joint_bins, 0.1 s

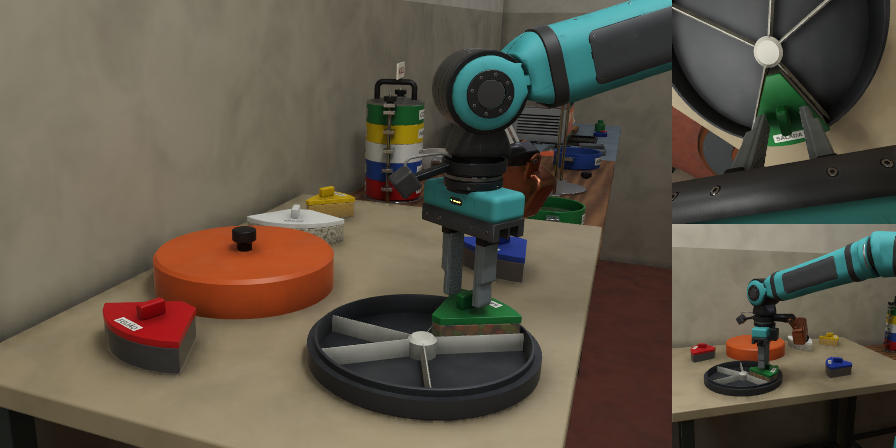R joints -35 -10 117 0 73 150, 454 271 68, -1 -1 -100, 90 -43 0, 36. Camera 221 979 354, 48 -83 -28, -87 -50 1

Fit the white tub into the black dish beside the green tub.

135 130 122 128 131 114 82
